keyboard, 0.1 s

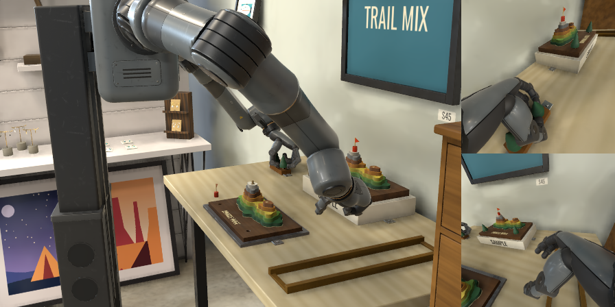R 222 446 1129, -24 74 63, 94 0 35, 64, tips 17 6 124, 27 87 125, 6 87 125, -13 41 66. L 164 550 1751, -16 90 -41, -97 -7 24, 11, tips 17 -26 107, 25 -63 109, 6 -44 74, -13 -40 66. Base. Camera 566, -1 27 96, 100 3 0

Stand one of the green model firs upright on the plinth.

R> x1 L> x11 middle 0 0 -1 ring 0 0 -1
